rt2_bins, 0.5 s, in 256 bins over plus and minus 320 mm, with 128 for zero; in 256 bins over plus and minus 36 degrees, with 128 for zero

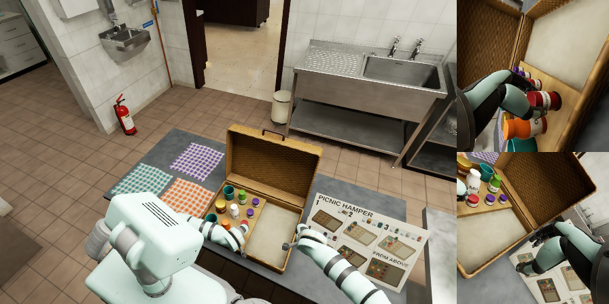R 420 -261 1030, 0 1 -100, 96 29 0, 49, tips 13 8 105, 18 70 106, 3 70 105. L 404 -8 873, 7 36 -93, -97 22 1, 31, tips 13 -16 105, 17 -59 106, 3 -60 105. Base. Camera -72 -261 1944, 61 37 -70, 47 -88 -5

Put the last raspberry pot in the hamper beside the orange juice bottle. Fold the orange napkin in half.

0 128 128 128 128 128 128 99 128 128 128 128 128 128 128 128 128 128 128 124 128 128 128 205 128 128 128 128 128 128 128 128 128 128 128 128
